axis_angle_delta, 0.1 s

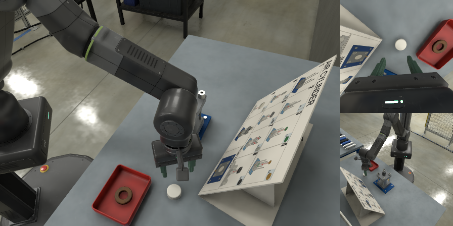R 567 -314 76, 0 1 -100, -100 3 0, 60. Base. Camera 501 -616 660, 12 64 -76, 97 -23 -4

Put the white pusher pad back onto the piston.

position: -1.4 -2.2 -2.2; rotation: -0.01 -0.03 1.00 5.3
base: 0.0 0.0 0.0
